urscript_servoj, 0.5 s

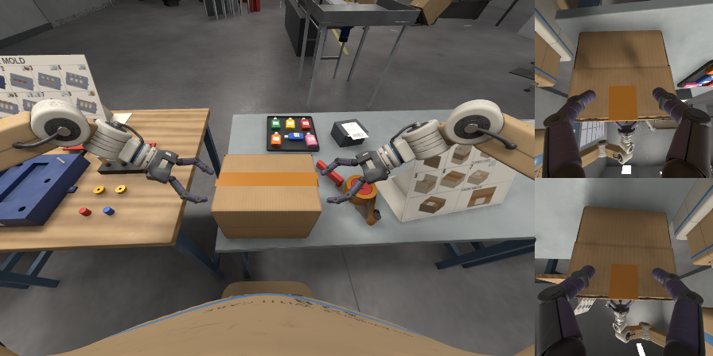R joints 70 52 -69 99 -64 20 -43, 399 -178 168, 0 71 -71, -100 0 0, 80, tips 0 -49 146, 0 48 147. L joints 79 54 -83 100 -55 24 -40, 401 178 170, 0 -71 -70, 100 0 0, 79, tips 0 48 146, 0 -48 146. Torso joints 489. Base. Head 0 52. Camera 98 0 591, 61 0 -79, 0 -100 0
servoj([1.2302, 0.9136, -1.2048, 1.7231, -1.1165, 0.3521, -0.7505]) # right
rq_move(94) # right
set_thumb([0.000, -0.049, 0.146]) # right
set_index([0.000, 0.048, 0.147]) # right
servoj([1.3797, 0.9405, -1.4430, 1.7387, -0.9610, 0.4125, -0.7000]) # left
rq_move(95) # left
set_thumb([0.000, 0.048, 0.146]) # left
set_index([0.000, -0.048, 0.146]) # left
set_torso([0.489])
set_base([0.000, 0.000, 0.0000])
set_head([-0.0013, 0.9079])

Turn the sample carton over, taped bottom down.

servoj([1.1870, 0.8448, -1.2187, 1.7239, -1.0717, 0.2788, -0.7266]) # right
rq_move(93) # right
servoj([1.3217, 0.8776, -1.4432, 1.7623, -0.9066, 0.3199, -0.6551]) # left
set_head([-0.0041, 0.9091])
